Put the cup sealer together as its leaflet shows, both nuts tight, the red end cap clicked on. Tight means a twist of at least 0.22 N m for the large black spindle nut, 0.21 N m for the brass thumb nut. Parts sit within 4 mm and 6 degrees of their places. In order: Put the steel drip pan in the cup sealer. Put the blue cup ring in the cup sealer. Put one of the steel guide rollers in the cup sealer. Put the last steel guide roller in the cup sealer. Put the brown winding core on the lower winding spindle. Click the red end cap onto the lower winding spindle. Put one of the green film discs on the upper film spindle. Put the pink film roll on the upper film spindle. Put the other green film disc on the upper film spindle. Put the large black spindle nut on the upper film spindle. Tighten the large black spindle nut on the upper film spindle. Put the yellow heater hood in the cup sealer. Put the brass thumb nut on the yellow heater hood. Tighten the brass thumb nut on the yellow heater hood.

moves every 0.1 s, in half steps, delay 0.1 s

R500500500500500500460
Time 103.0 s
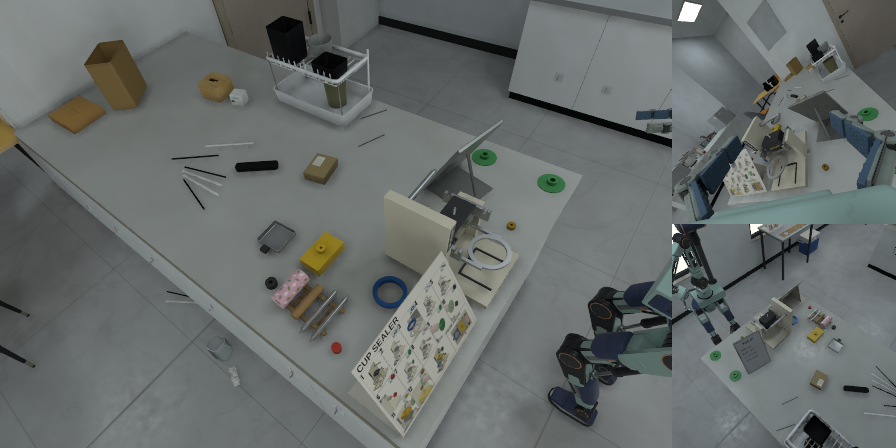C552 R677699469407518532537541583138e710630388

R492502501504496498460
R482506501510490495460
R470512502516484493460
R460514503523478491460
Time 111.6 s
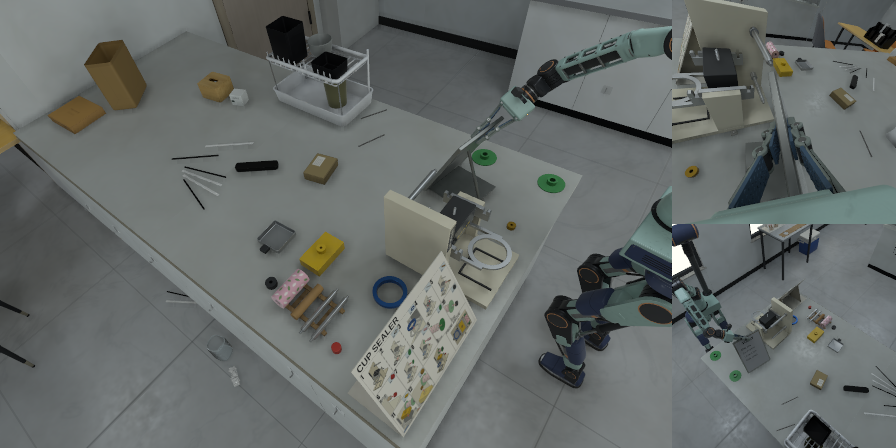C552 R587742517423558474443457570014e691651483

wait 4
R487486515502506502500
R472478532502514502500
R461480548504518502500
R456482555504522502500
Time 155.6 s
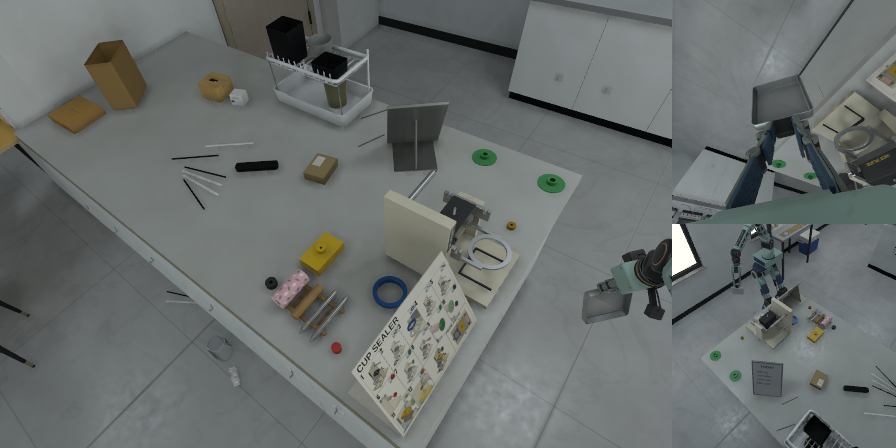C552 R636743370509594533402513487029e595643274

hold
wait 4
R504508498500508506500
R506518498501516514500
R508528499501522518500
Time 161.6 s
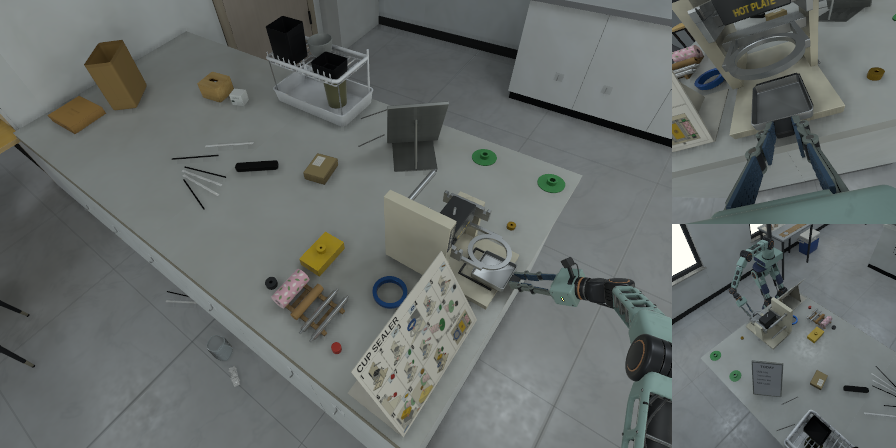C552 R603800410436557551563501578029e619707310

R479506515
R481504515
R485502513
R489502511
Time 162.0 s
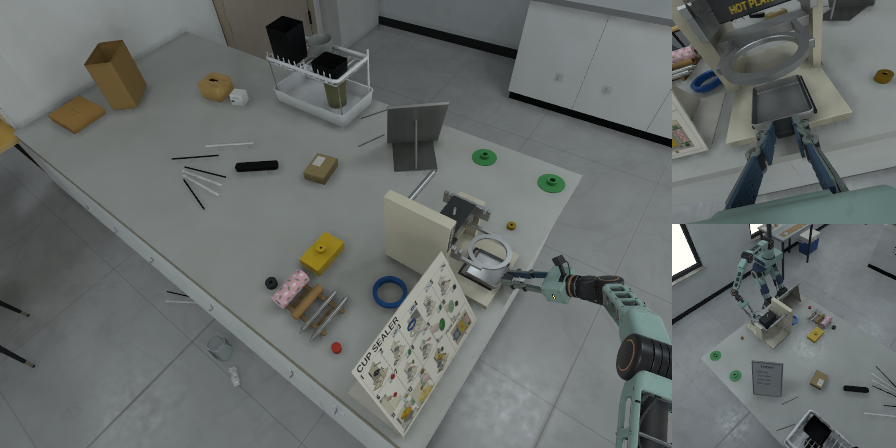C552 R599802414436557551563501578029e617710312

R494500506
R498500502
hold
hold
hold
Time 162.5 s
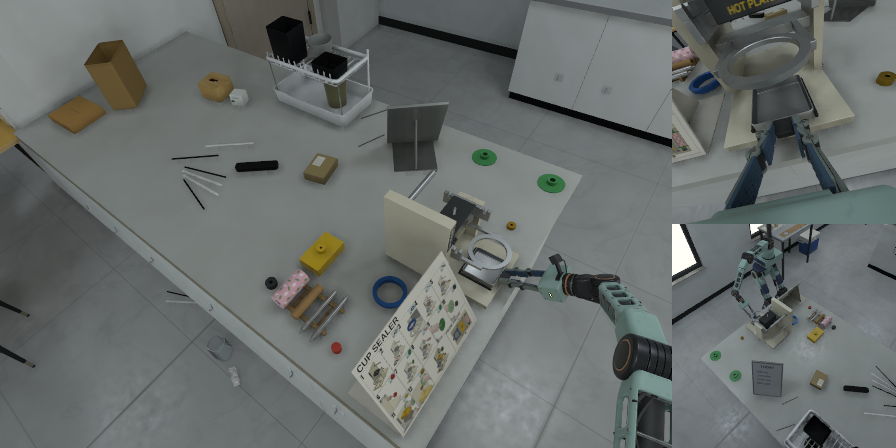C552 R598802415436557551563501578029e616711313

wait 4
R500500500500500500521
hold
hold
hold
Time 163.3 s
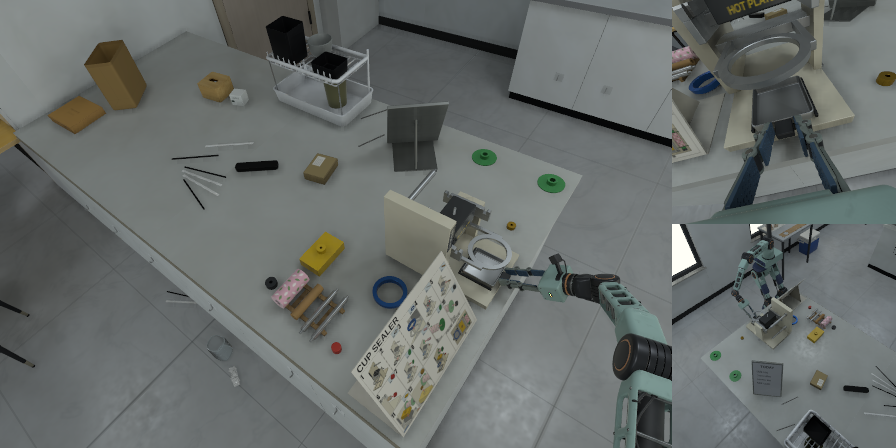C552 R598802415436557551563501578042e616711313

hold
hold
R506490494
R519474483
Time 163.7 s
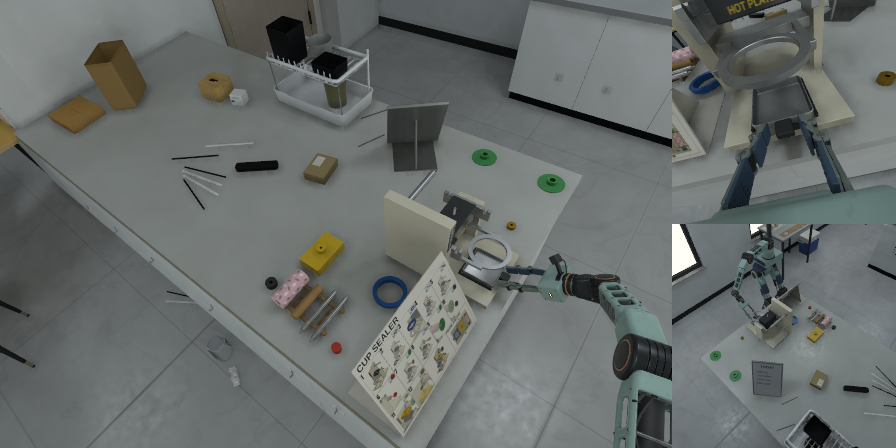C552 R598802415436557551563501578050e616711313

R530454476
R530440470
R518428467
R498416468
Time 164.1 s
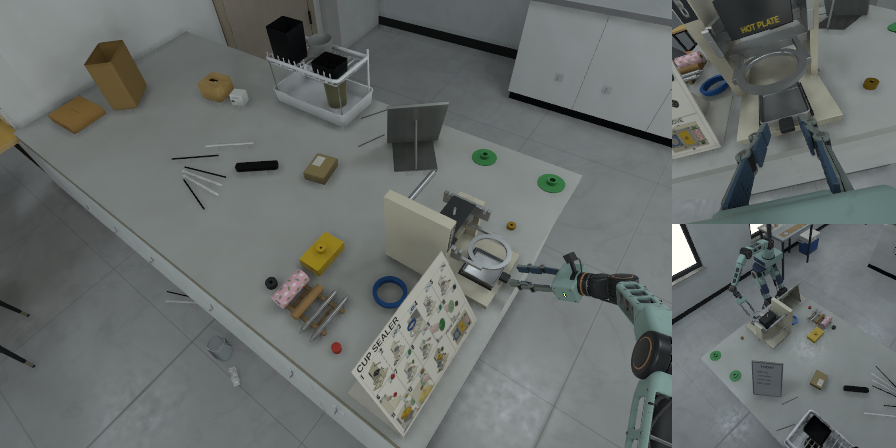C552 R603793410436557552563500578050e619701309

R486406469500498500540
R478402471500498500540
R476400470498498500540
R474400470498498500540
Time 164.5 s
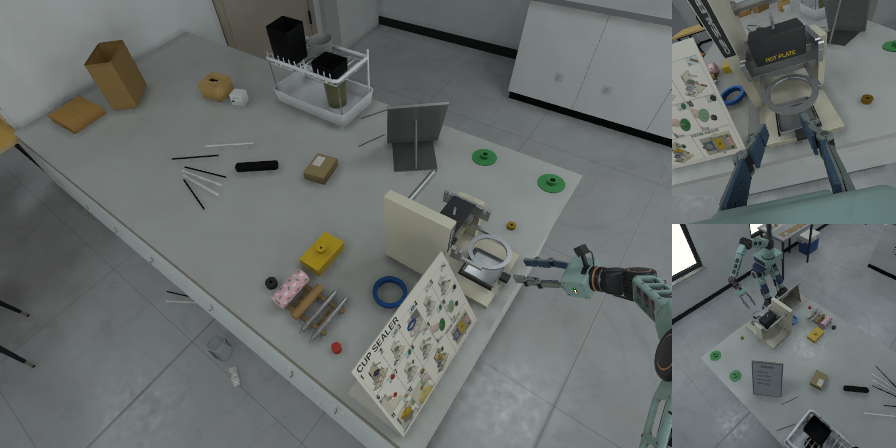C552 R600771402436557552563500578063e617681302

R474400470498498500540
R474402470500498500540
R474402470500498502540
R474402470500498502527
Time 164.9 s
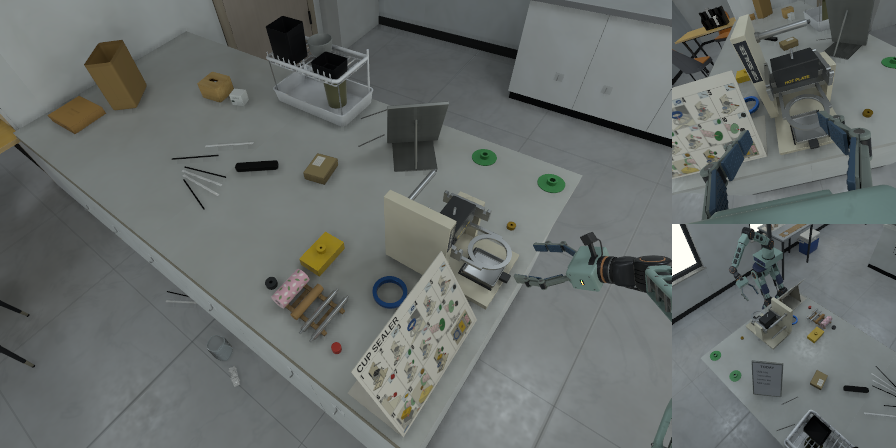C552 R595749395437557552563500578118e610663293

R476402472
R476404472
R479418477
R485442483
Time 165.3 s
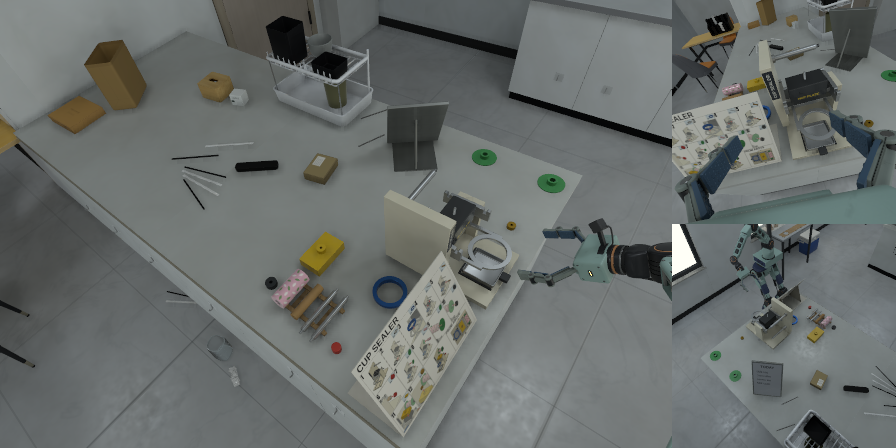C552 R590728389436557552563500578138e603650282

R493468492
R496488498
hold
R500500500
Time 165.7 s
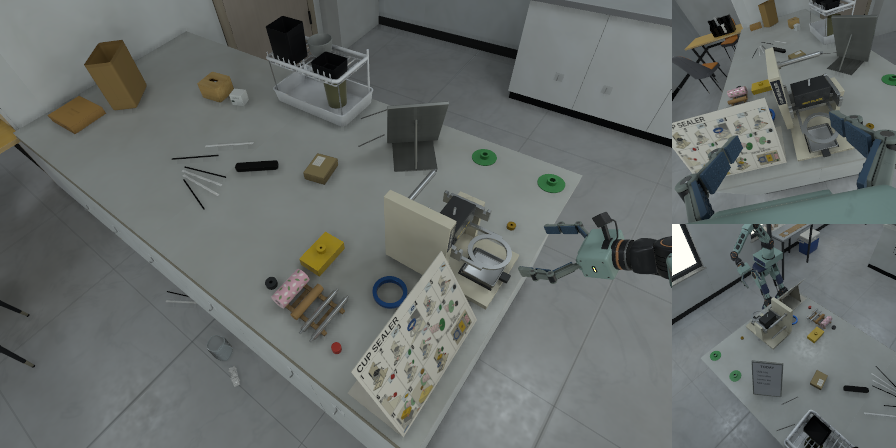C552 R588722387436557551563500578138e601647278

hold
B500502500
B502506500
B503512501
B505519501
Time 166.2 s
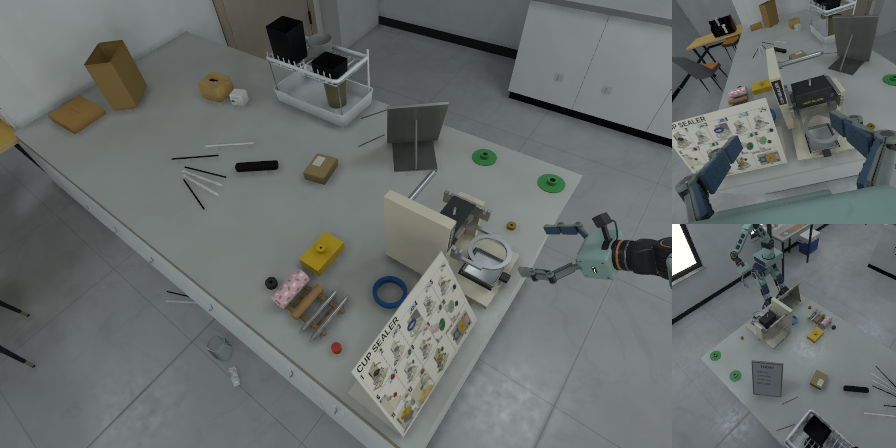C552 R587722387436557551562500578138e600647277

B506525502
B507528502
B508531502
B508533502
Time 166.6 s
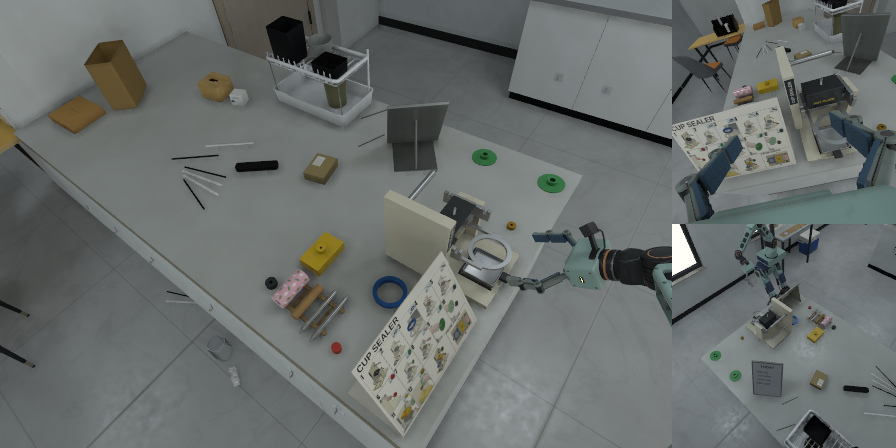C552 R580722381435557551562500579138e591647271

B508535502
B508534502
B508532502
B507528502
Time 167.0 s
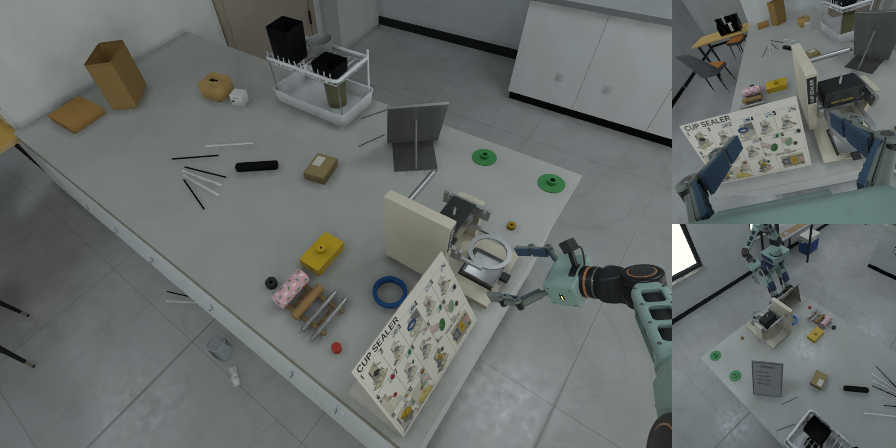C552 R565721371435557550561500579138e579647262

B506524501
B505519501
B504514501
B502507500
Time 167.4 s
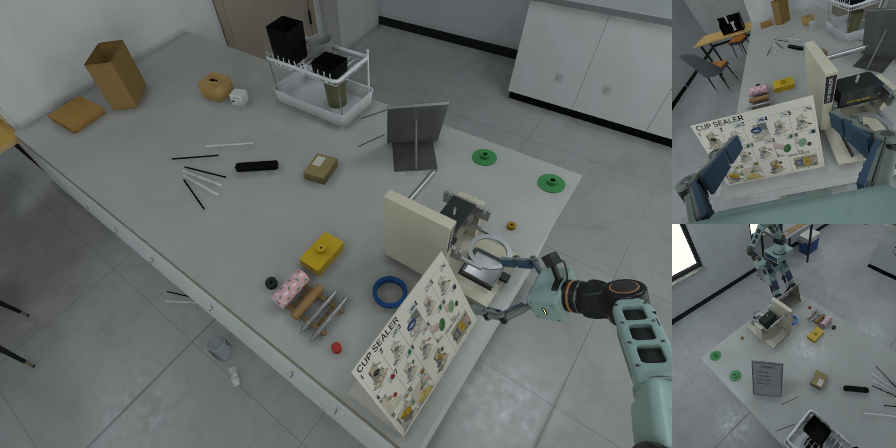C552 R556721365435557550561500579138e569647255

B502503500
B505504500
B510510500
B515516500
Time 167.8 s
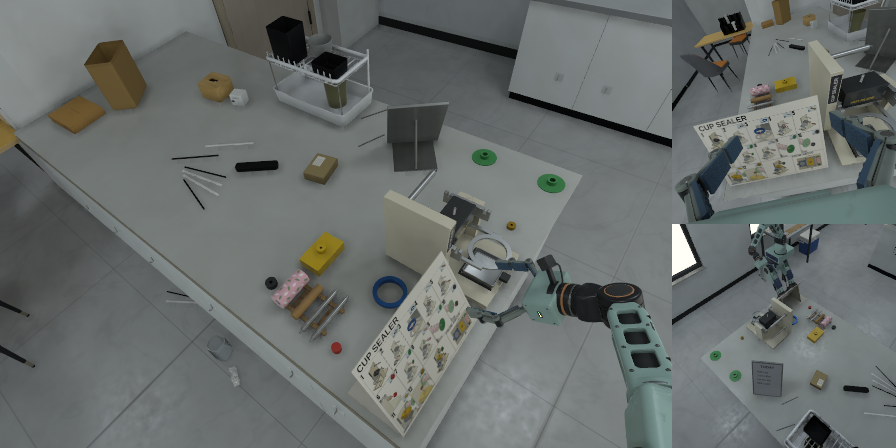C552 R553722363435557550561500579138e567647254

B521521500
B526526499
B529529499
B531532499
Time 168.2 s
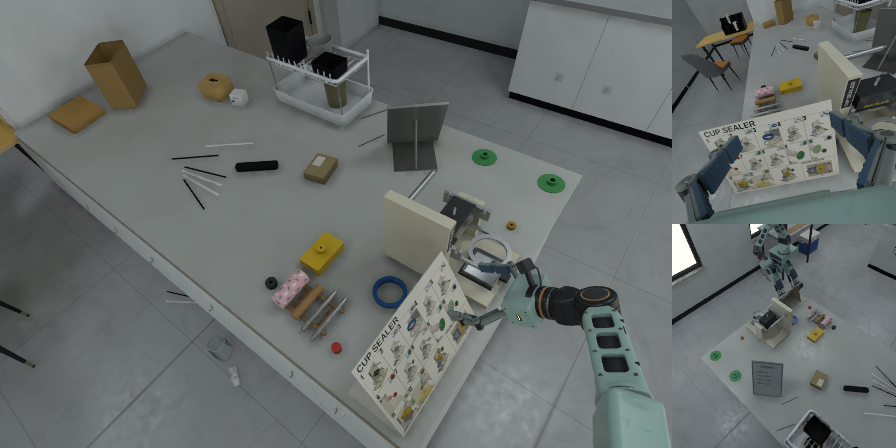C552 R541722362435557550561500579138e555647253

B534534500
B535535500
B535536499
B535535499
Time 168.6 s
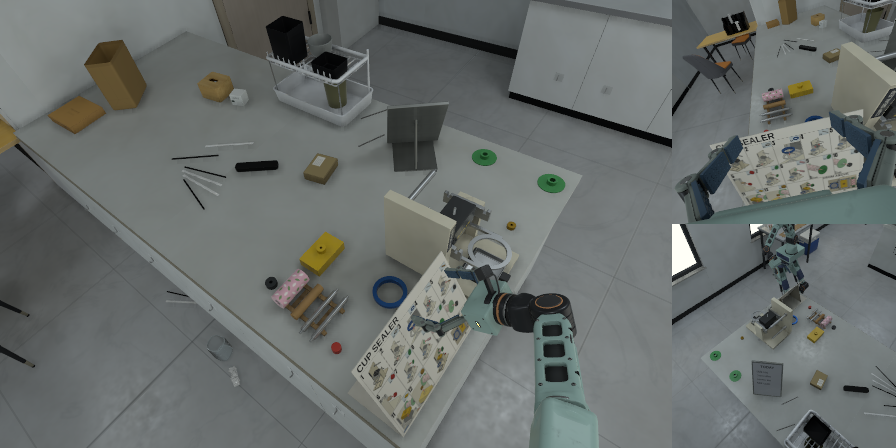C552 R523721360435557550561500579138e534647250

B534534499
B532532500
B529529500
B526526499
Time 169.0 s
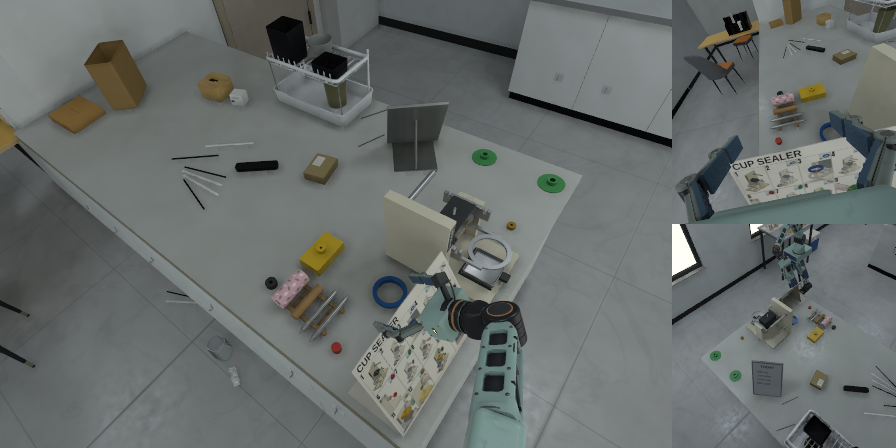C552 R499722357435557550561500579138e513647248

B522521499
B517517500
B511512500
B506507500
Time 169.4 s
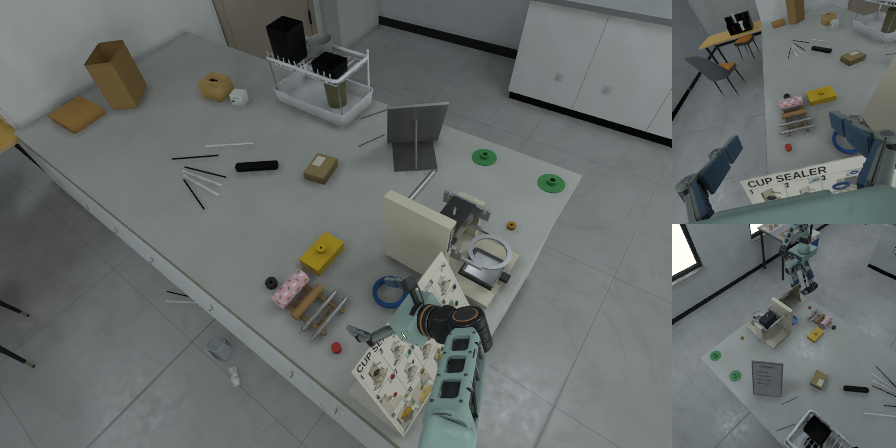C552 R485722356435557550562500579138e499647247

B504502500
B509501500
B519503500
B530505500
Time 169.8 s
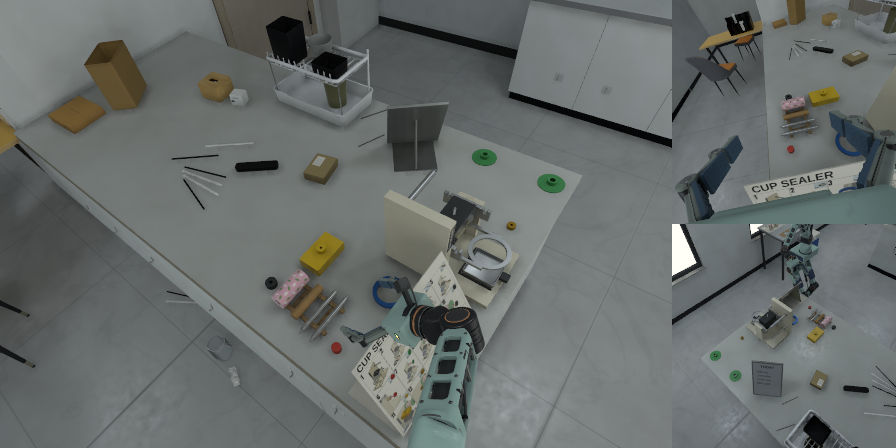C552 R482721356435557551562500579138e495647247

B539507500
B547508500
B555510500
B560511500
